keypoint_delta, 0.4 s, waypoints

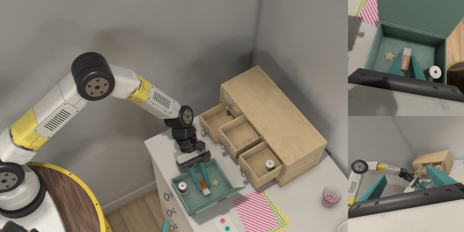R -23 1107 366, 20 18 96, 91 34 -25, 110. L 17 1526 682, 28 78 -56, -90 0 -45, 21. Camera 2350, -4 85 53, 100 5 0

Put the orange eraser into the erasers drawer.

R500500500500500500500500500 L499492502507500504493500497
